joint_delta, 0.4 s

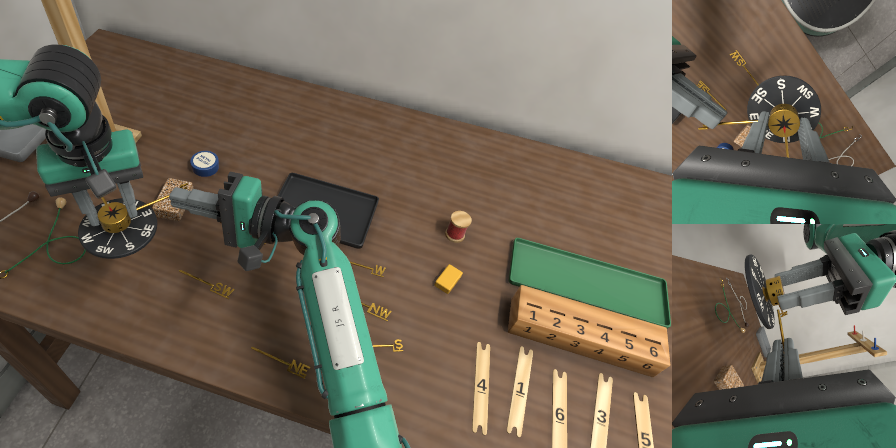R joints 33 1 -36 81 -80 62 -156, 563 178 188, -14 99 -2, 7 3 100, 3. L joints 72 53 -72 120 -97 99 -72, 492 239 204, 0 0 -100, -68 73 0, 40. Torso joints 672. Camera 168 -187 782, 59 18 -78, 37 -92 7

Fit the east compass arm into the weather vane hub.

R496499494508496497504501 L502500501500502502501460
